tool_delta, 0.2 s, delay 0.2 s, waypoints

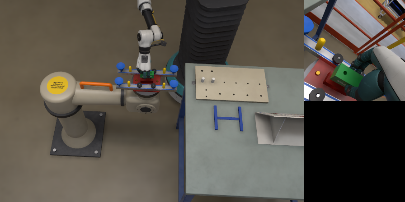R 7 1571 1020, 1 100 0, -4 0 -100, 24, tips 15 26 124, 24 65 126, 6 66 125, -10 42 56, -22 41 51. Base. Camera 2524, 2 88 47, 100 -2 0

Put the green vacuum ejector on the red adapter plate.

R499500506500499500486t502525492i499486496m500488495r500500500l501499501 B500499500
